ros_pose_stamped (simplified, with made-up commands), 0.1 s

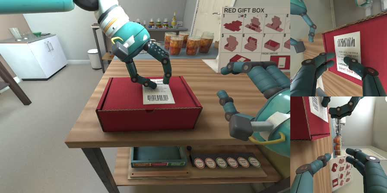R 392 -194 132, 100 1 -8, 8 1 100, 36, tips 0 -28 146, 12 26 147, -12 26 147. L 463 -61 106, -13 -61 -78, 20 76 -62, 22, tips 0 21 145, 12 -18 146, -12 -18 147. Base. Head -4 37. Camera 195 -6 257, 80 -6 -60, -7 -100 0
right_pose: {position: {x: 0.3916, y: -0.1943, z: 0.1315}, orientation: {x: 0.514, y: 0.523, z: 0.482, w: 0.479}}
right_gripper: {position: 0.0364}
right_thumb: {thumb_x: 0.0000, thumb_y: -0.0275, thumb_z: 0.1458}
right_index: {index_x: 0.0115, index_y: 0.0260, index_z: 0.1468}
right_middle: {middle_x: -0.0115, middle_y: 0.0259, middle_z: 0.1469}
left_pose: {position: {x: 0.4631, y: -0.0613, z: 0.1063}, orientation: {x: -0.116, y: -0.937, z: 0.328, w: 0.030}}
left_gripper: {position: 0.0217}
left_thumb: {thumb_x: 0.0000, thumb_y: 0.0211, thumb_z: 0.1453}
left_index: {index_x: 0.0115, index_y: -0.0176, index_z: 0.1463}
left_middle: {middle_x: -0.0115, middle_y: -0.0179, middle_z: 0.1467}
base: {forward: 0.0000, left: 0.0000, turn_left: 0.000}
head: {pan: -0.070, tilt: 0.646}

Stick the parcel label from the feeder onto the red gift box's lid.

right_pose: {position: {x: 0.3924, y: -0.2306, z: 0.1355}, orientation: {x: 0.481, y: 0.550, z: 0.515, w: 0.448}}
right_gripper: {position: 0.0446}
right_thumb: {thumb_x: 0.0000, thumb_y: -0.0313, thumb_z: 0.1457}
right_index: {index_x: 0.0115, index_y: 0.0309, index_z: 0.1467}
right_middle: {middle_x: -0.0115, middle_y: 0.0302, middle_z: 0.1468}
left_pose: {position: {x: 0.4431, y: -0.0600, z: 0.0993}, orientation: {x: -0.115, y: -0.937, z: 0.327, w: 0.037}}
left_gripper: {position: 0.0344}
left_thumb: {thumb_x: 0.0000, thumb_y: 0.0327, thumb_z: 0.1483}
left_index: {index_x: 0.0115, index_y: -0.0179, index_z: 0.1464}
left_middle: {middle_x: -0.0115, middle_y: -0.0179, middle_z: 0.1470}
